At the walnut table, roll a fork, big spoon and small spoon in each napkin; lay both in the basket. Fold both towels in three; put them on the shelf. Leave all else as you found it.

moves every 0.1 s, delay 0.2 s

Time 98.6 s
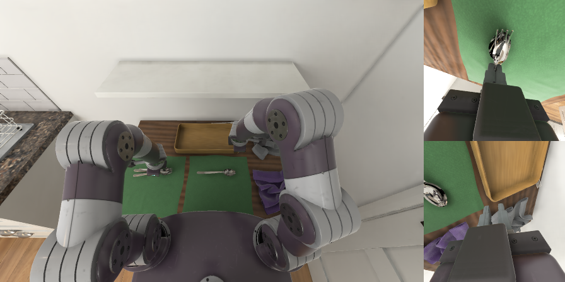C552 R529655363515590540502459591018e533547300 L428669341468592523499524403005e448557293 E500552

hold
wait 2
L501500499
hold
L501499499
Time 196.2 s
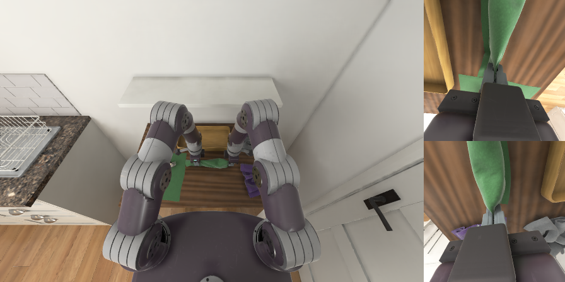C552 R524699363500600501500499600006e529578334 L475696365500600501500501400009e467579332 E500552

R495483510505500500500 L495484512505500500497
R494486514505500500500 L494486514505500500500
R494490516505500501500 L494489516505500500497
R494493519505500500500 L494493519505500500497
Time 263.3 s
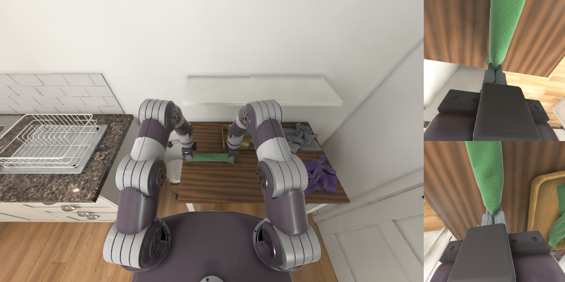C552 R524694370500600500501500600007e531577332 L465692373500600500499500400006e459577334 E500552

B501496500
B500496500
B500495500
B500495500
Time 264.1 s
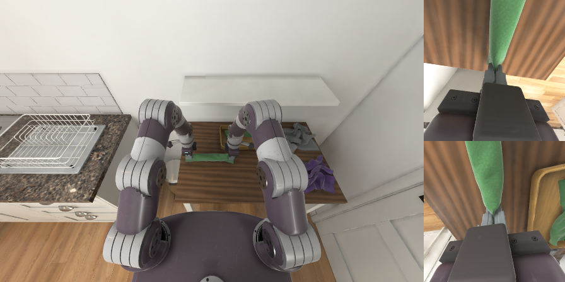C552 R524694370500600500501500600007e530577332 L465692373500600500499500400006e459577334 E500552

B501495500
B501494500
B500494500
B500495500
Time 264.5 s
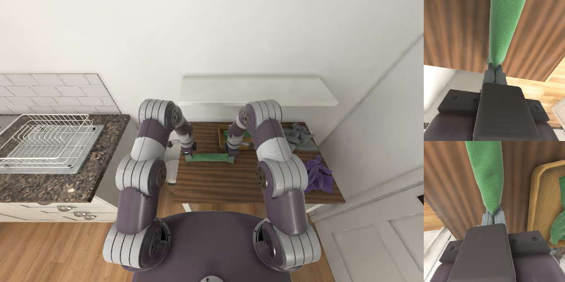C552 R524694370500600500501500600007e531577333 L465692373500600500499500400006e459577334 E500552

B500495500
B500495500
B500495500
B500496500
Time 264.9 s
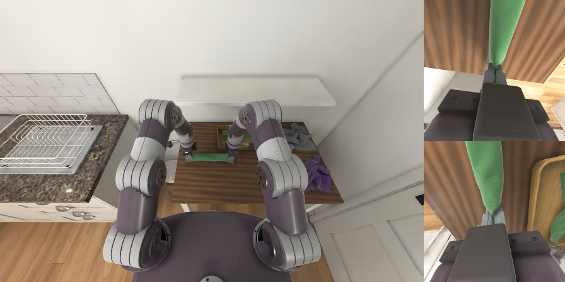C552 R524694370500600500501500600007e531577332 L465692373500600500499500400006e459577334 E500552

B500496500
B501496500
B501496500
B500497500
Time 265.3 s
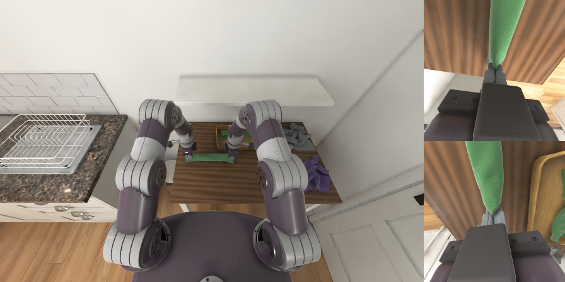C552 R524694370500600500501500600007e530577332 L465692373500600500499500400006e459577334 E500552

B500497500
hold
B500498500
hold
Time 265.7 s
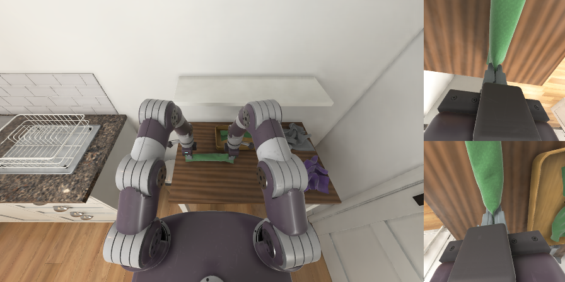C552 R524694370500600500501500600007e531577332 L465692373500600500499500400006e459577334 E500552

B500498500
hold
hold
hold
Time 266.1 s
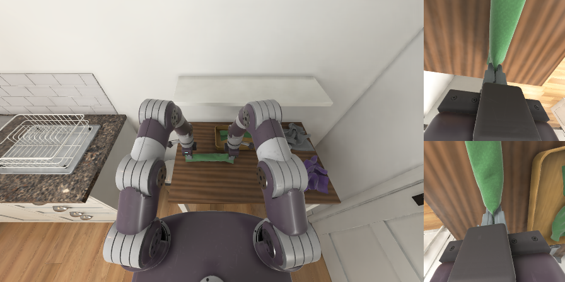C552 R524694370500600500501500600007e531577332 L465692373500600500499500400006e459577334 E500552

hold
B500499500
hold
B500498500
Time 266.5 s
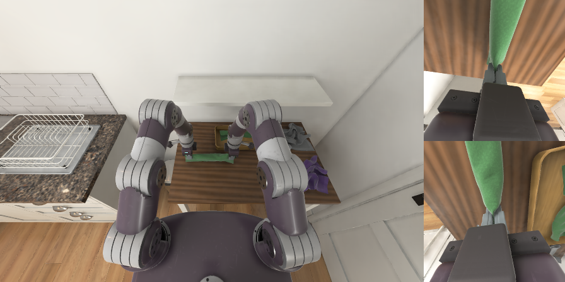C552 R524694370500600500501500600007e531577332 L465692373500600500499500400006e459577334 E500552

B500497500
B500497500
B500497500
B500496500
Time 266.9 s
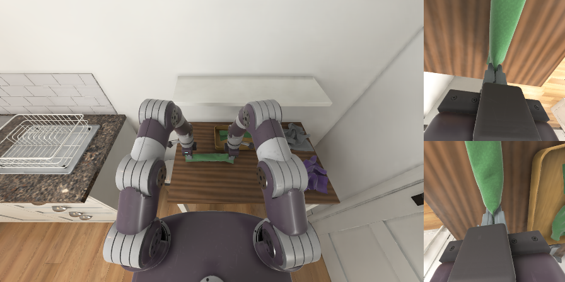C552 R524694370500600500501500600007e531577332 L465692373500600500499500400006e459577334 E500552

B500496500
B500496499
B501495499
B501495500
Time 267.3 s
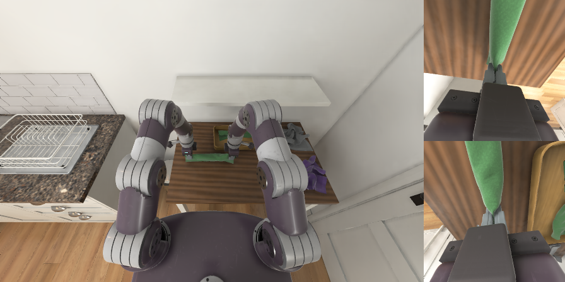C552 R524694370500600500501500600007e530577332 L465692373500600500499500400006e459577334 E500552

B500495501
B500495500
B500495500
B500495500
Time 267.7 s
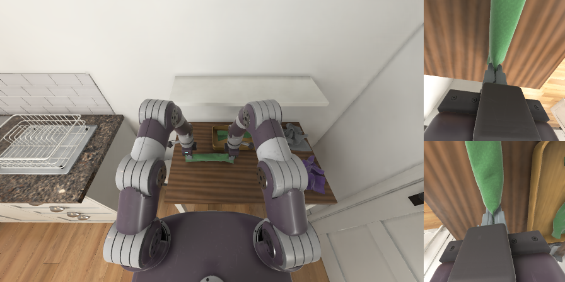C552 R524694370500600500501500600007e530577332 L465692372500600500499500400006e459577334 E500552

B500495500
B501495500
B501494500
B500494500
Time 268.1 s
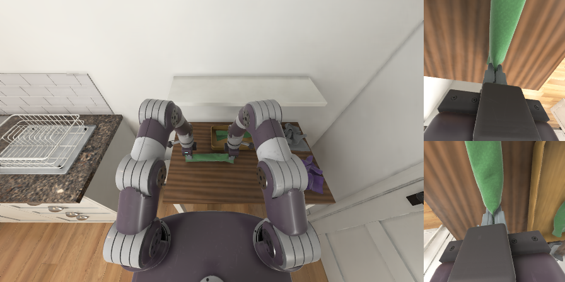C552 R524694370500600500501500600007e530577332 L465692373500600500499500400006e459577334 E500552

B500495500
B500496500
B500495500
B500495500
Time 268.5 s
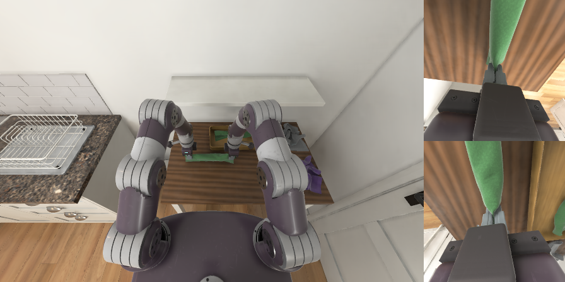C552 R524694370500600500501500600007e530577332 L465692373500600500499500400006e459577334 E500552

B500496500
B500496500
B500496500
B500497500
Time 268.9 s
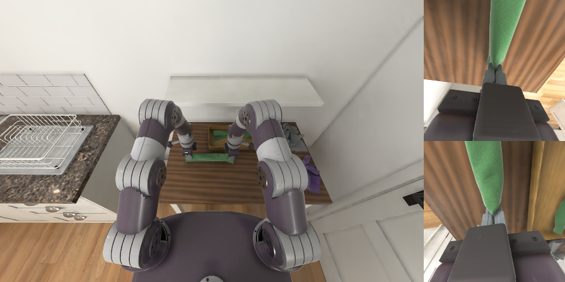C552 R524694370500600500501500600007e530577332 L465692373500600500499500400006e459577334 E500552

B500498500
B501498500
B501498500
B500498500
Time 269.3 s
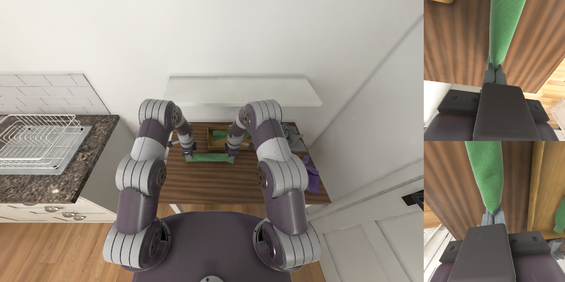C552 R524694370500600500501500600007e530577332 L465692373500600500499500400006e459577334 E500552

hold
hold
hold
B500499500
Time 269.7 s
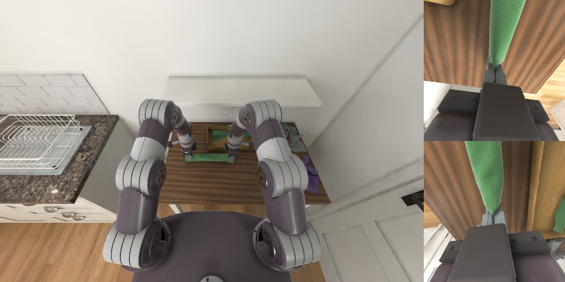C552 R524694370500600500501500600007e530577332 L465692373500600500499500400006e459577334 E500552

hold
B500499500
B500498499
hold
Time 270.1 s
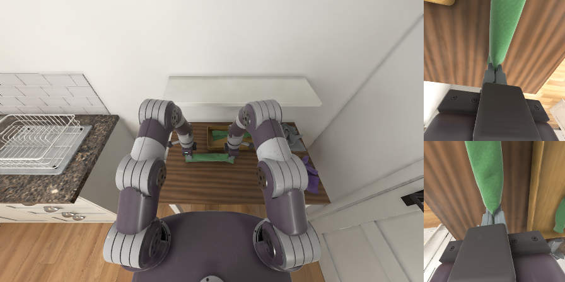C552 R524694370500600500501500600007e531577332 L465692373500600500499500400006e459577334 E500552

B500498500
B500497500
B500496500
B501496500
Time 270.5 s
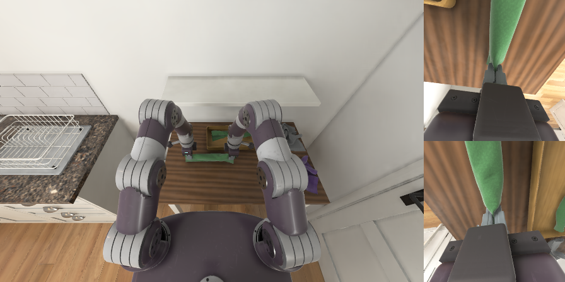C552 R524694370500600500501500600007e531577332 L465692373500600500499500400006e459577334 E500552

B501496500
B500496500
B500496500
B500495500
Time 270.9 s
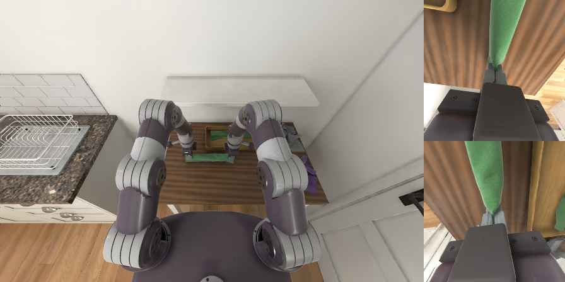C552 R524694370500600500501500600007e530577332 L465692373500600500499500400006e459577334 E500552

B500495500
B500495500
B500495500
B500495500
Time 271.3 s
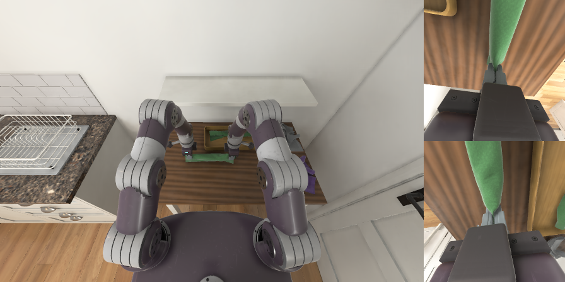C552 R524694370500600500501500600007e530577332 L465692373500600500499500400006e459577334 E500552

B501495500
B501494500
B500494500
B500495500
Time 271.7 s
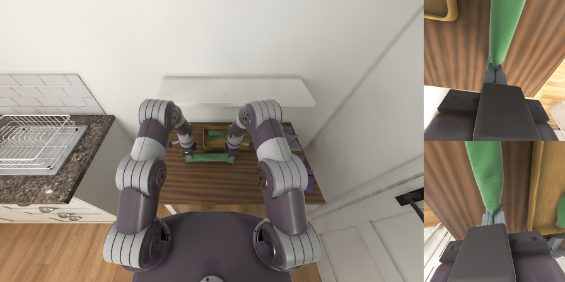C552 R524694370500600500501500600007e530577333 L465692373500600500499500400006e459577334 E500552

B500495500
B500495500
B500495500
B500495500
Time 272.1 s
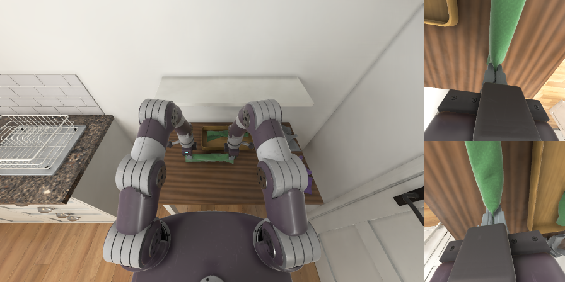C552 R524694370500600500501500600007e530577332 L465692373500600500499500400006e459577334 E500552

B500496500
B501496500
B501496500
B500497500
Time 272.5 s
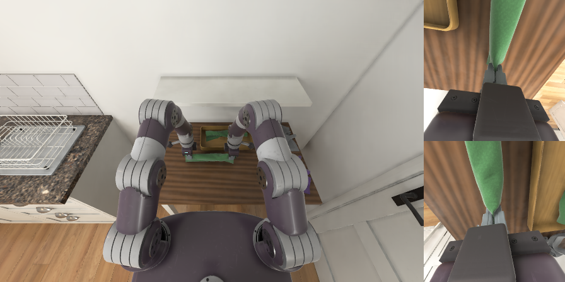C552 R524694370500600500501500600007e530577332 L465692373500600500499500400006e459577334 E500552

B500497500
B500497500
hold
B500498500
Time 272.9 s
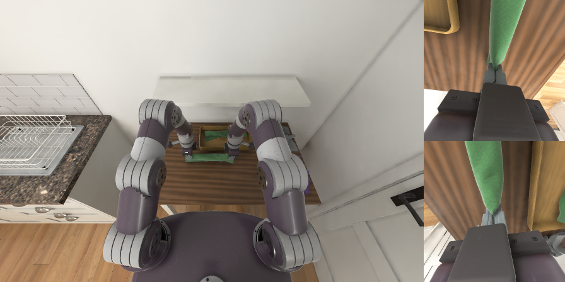C552 R524694370500600500501500600007e531577332 L465692373500600500499500400006e459577334 E500552

hold
hold
hold
hold
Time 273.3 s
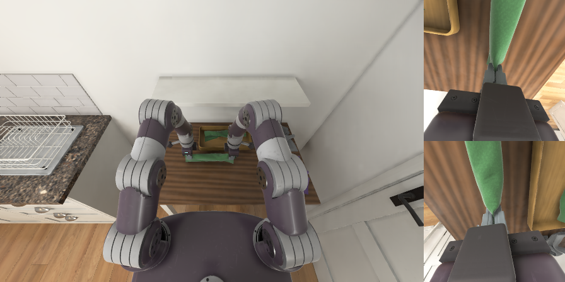C552 R524694370500600500501500600007e531577332 L465692373500600500499500400006e459577334 E500552

B500499500
hold
B500499500
B500498500
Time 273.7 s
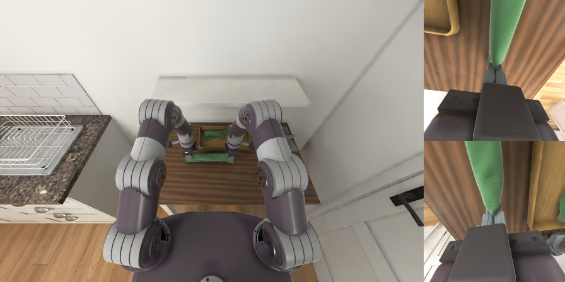C552 R524694370500600500501500600007e531577332 L465692373500600500499500400006e460577334 E500552

B500497500
B500497500
B500497500
B500497500
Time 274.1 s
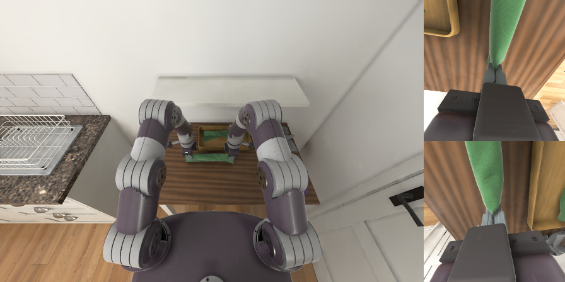C552 R524694370500600500501500600007e531577332 L465692373500600500499500400006e459577334 E500552

B500496500
B501496500
B501496500
B500495500
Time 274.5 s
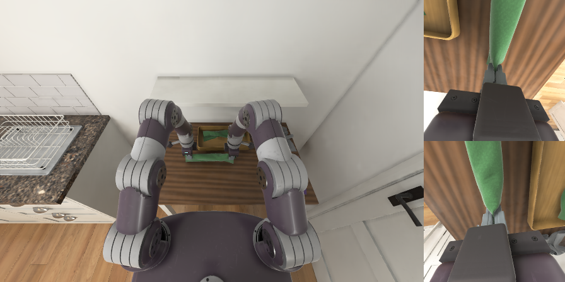C552 R524694370500600500501500600007e531577332 L465692373500600500499500400006e459577334 E500552

B500495500
B500495500
B500495500
B500495500
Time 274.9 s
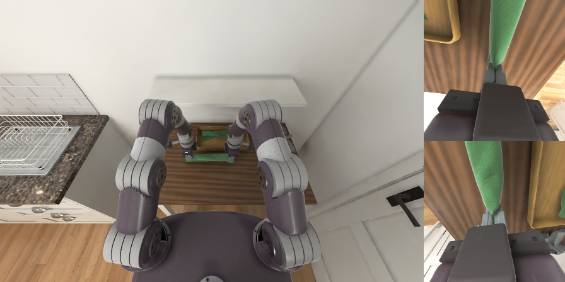C552 R524694370500600500501500600007e530577332 L465692373500600500499500400006e459577334 E500552

B500495500
B500494500
B501494500
B501495499
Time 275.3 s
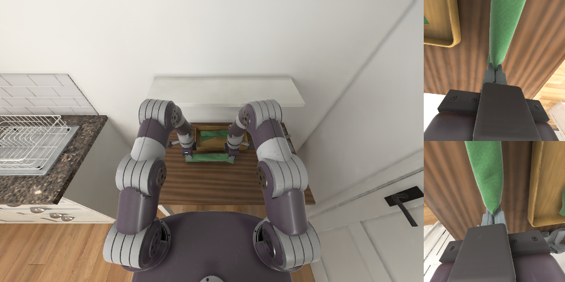C552 R524694370500600500501500600007e530577332 L465692373500600500499500400006e459577334 E500552

B500495499
B500495500
B500495501
B500495500
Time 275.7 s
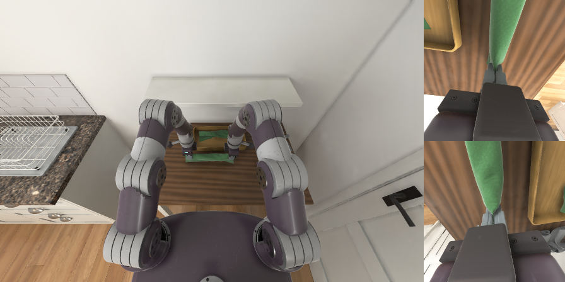C552 R524694370500600500501500600007e530577332 L465692372500600500499500400006e459577334 E500552

B500496500
B500496500
B500496500
B501496500
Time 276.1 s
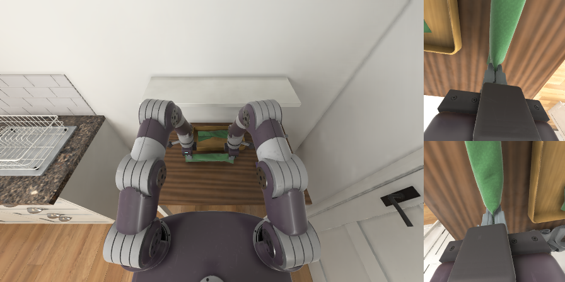C552 R524694370500600500501500600007e530577332 L465692373500600500499500400006e459577334 E500552

B501497500
B500497500
hold
B500498500
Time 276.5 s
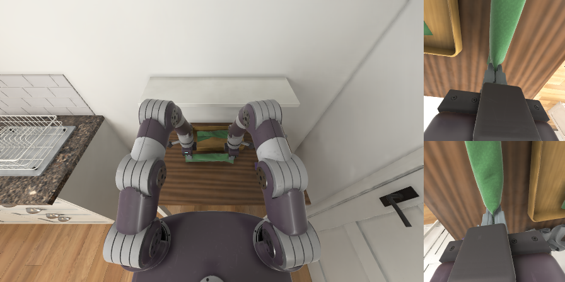C552 R524694370500600500501500600007e530577332 L465692373500600500499500400006e459577334 E500552

hold
hold
hold
B500499500
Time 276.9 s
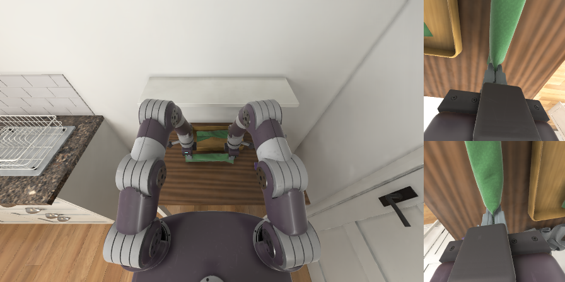C552 R524694370500600500501500600007e531577333 L465692373500600500499500400006e459577334 E500552

hold
hold
B500499500
B500498500
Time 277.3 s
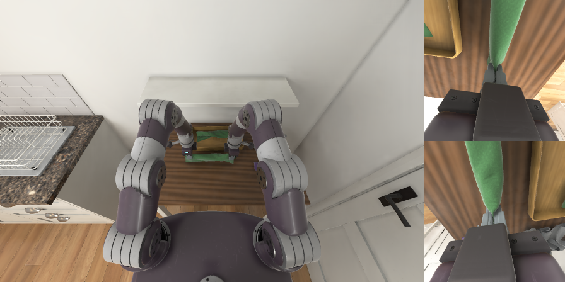C552 R524694370500600500501500600007e531577332 L465692373500600500499500400006e459577334 E500552

B500497500
B500497500
B500497500
B500496500
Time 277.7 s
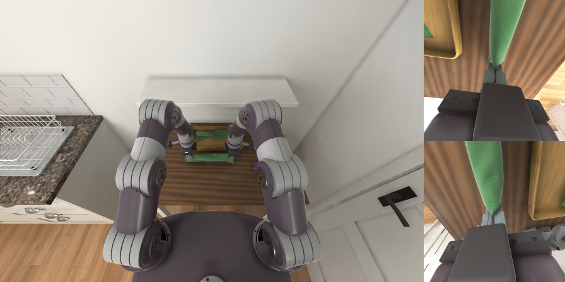C552 R524694370500600500501500600007e531577332 L465692373500600500499500400006e459577334 E500552

B500496500
B501496500
B501495500
B500495500
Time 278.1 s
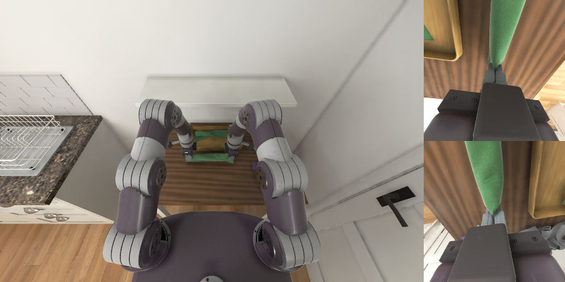C552 R524694370500600500501500600007e531577333 L465692373500600500499500400006e459577334 E500552

B500495500
B500495500
B500495500
B500495499
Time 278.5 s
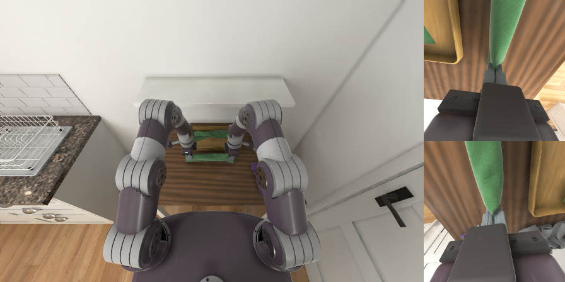C552 R524694370500600500501500600007e530577332 L465692373500600500499500400006e459577334 E500552

B500494499
B500494500
B501495501
B501495500
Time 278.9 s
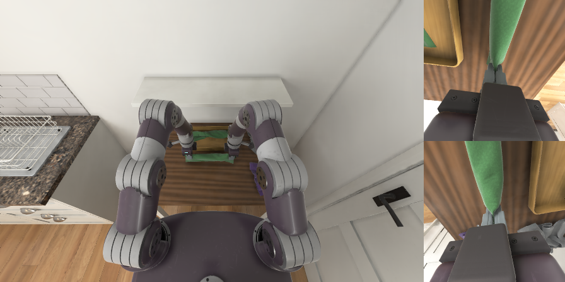C552 R524694370500600500501500600007e531577332 L465692373500600500499500400006e459577334 E500552

B500495500
B500496500
B500496500
B500496500
